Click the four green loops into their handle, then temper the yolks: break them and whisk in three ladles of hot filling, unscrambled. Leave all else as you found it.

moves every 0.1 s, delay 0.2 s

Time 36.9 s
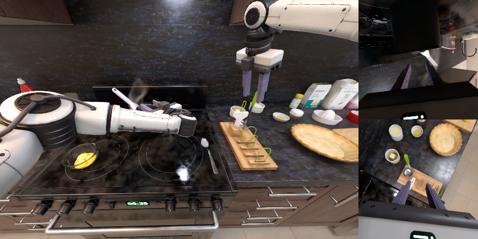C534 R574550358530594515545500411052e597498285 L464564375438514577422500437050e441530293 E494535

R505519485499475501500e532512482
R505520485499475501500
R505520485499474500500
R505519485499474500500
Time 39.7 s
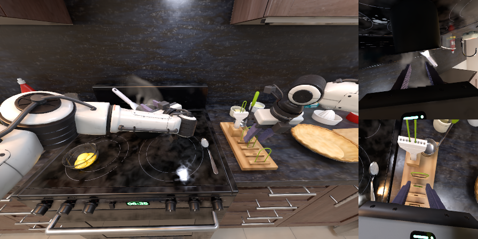C534 R580591343499595531600500503040e629524265 L464565375438514577422500437050e441530293 E494535

hold
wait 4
R499487500e499493499
R499473500e498490499
R500464500e497488499
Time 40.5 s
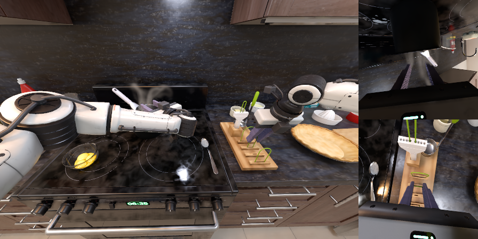C534 R580591343499595531600500503029e629524265 L464565375438514577422500437050e441530293 E494535

R500460500
R499456501
R498455504
R494460514
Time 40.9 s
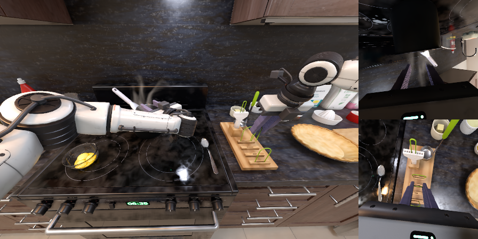C534 R580576343499595531600500503029e628519265 L464565375438514577422500437050e441530293 E494535

R489467525e478477520
R485477533e472478525
R484485537500500500500e470484527
R489494533e475492523
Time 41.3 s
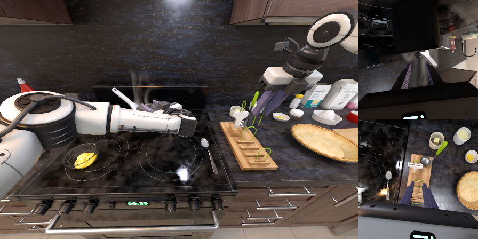C534 R577559349499595530600500503029e621511270 L464564375438514577422500437050e441530293 E494535

R495500527e482497517
R499504523
R500504520
R500503512
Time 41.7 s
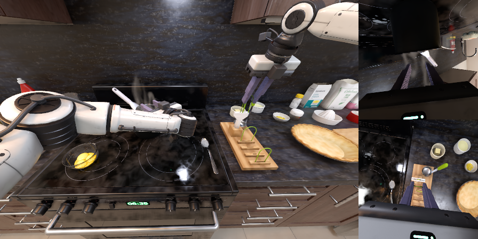C534 R572555365499596529600500503029e608506282 L464564375438514577422500437050e441530293 E494535

hold
hold
hold
R500502499501501500500
